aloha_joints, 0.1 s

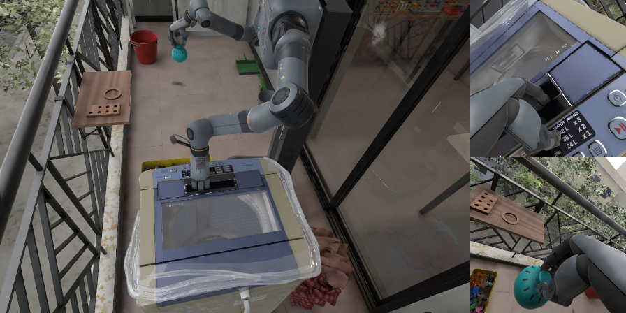R joints -2 25 -17 131 1 -91 40, 485 -247 1043, 0 0 -100, 97 -25 0, 17, tips 17 28 124, 25 63 125, 6 61 124, -14 43 56. L joints 16 90 -64 119 49 -65 151, 374 431 877, 5 -31 -95, 15 -94 31, 38, tips 17 -22 123, 26 -77 125, 6 -75 124, -16 -80 121. Torso joints 795. Base. Camera 329 1046 1770, -10 -63 -77, -100 5 9
[0.279, 1.566, -1.110, 2.084, 0.855, -1.133, 2.629, 0.39, 0.017, -0.022, 0.123, 0.026, -0.077, 0.125, 0.006, -0.075, 0.124, -0.016, -0.080, 0.121, -0.028, 0.435, -0.289, 2.284, 0.016, -1.591, 0.692, 0.18, 0.017, 0.028, 0.124, 0.025, 0.063, 0.125, 0.006, 0.061, 0.124, -0.014, 0.043, 0.056, 0.795, 0.000, 0.000, 0.000]

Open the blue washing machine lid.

[0.280, 1.585, -1.102, 2.105, 0.871, -1.130, 2.623, 0.10, 0.019, -0.040, 0.119, 0.025, -0.063, 0.122, 0.006, -0.070, 0.122, -0.016, -0.076, 0.121, -0.032, 0.436, -0.285, 2.287, 0.019, -1.590, 0.690, 0.02, 0.019, 0.047, 0.118, 0.024, 0.054, 0.122, 0.006, 0.051, 0.120, -0.013, 0.042, 0.057, 0.795, 0.000, 0.000, 0.000]
